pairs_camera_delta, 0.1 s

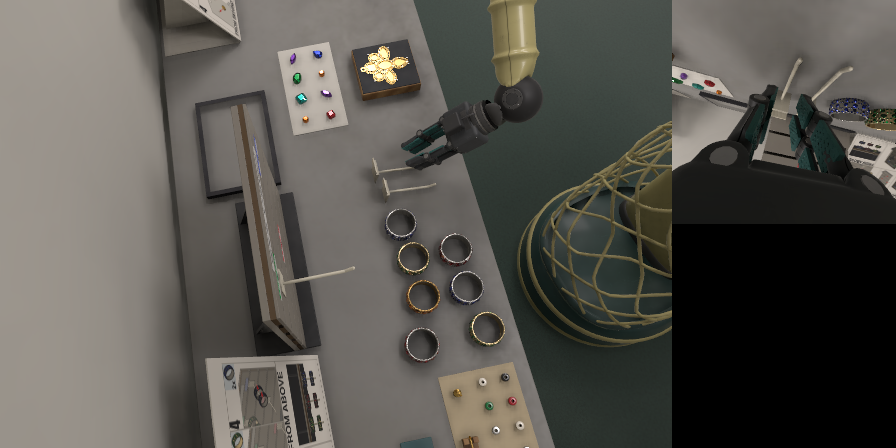R 171 -148 1103, -73 37 58, 19 92 -34, 28. Base. Camera 1063, -4 -34 -94

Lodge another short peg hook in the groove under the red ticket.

position x=-13 y=+8 z=+14 rotation rx=-2.0 ry=-7.9 rz=+2.9 grip=-1 | base forward=+0 left=+0 turn_left=+0.0
